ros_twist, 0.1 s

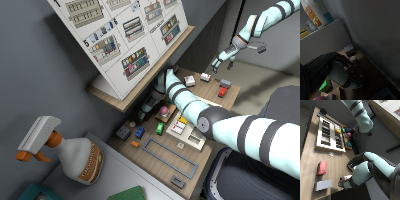R 372 -206 120, 0 0 -100, 71 71 0, 50, tips 13 8 105, 17 71 105, 4 71 106. L 596 129 41, 34 2 -94, 4 -100 -1, 54, tips 13 -6 105, 18 -72 106, 4 -73 105. Base. Camera 269 408 671, 43 -44 -79, -82 -56 -14

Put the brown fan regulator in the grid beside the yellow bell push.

right_twist: {linear: {x: 0.000, y: 0.000, z: 0.000}, angular: {x: 0.00, y: 0.00, z: 0.00}}
right_gripper: {position: 0.050}
right_thumb: {thumb_x: 0.000, thumb_y: 0.000, thumb_z: 0.000}
right_index: {index_x: 0.000, index_y: 0.000, index_z: 0.000}
right_middle: {middle_x: 0.000, middle_y: 0.000, middle_z: 0.000}
left_twist: {linear: {x: 0.001, y: 0.004, z: -0.013}, angular: {x: 0.00, y: 0.00, z: 0.00}}
left_gripper: {position: 0.054}
left_thumb: {thumb_x: 0.000, thumb_y: 0.000, thumb_z: 0.000}
left_index: {index_x: 0.000, index_y: 0.000, index_z: 0.000}
left_middle: {middle_x: 0.000, middle_y: 0.000, middle_z: 0.000}
cmd_vel: {linear: {x: 0.000, y: 0.000}, angular: {z: 0.00}}
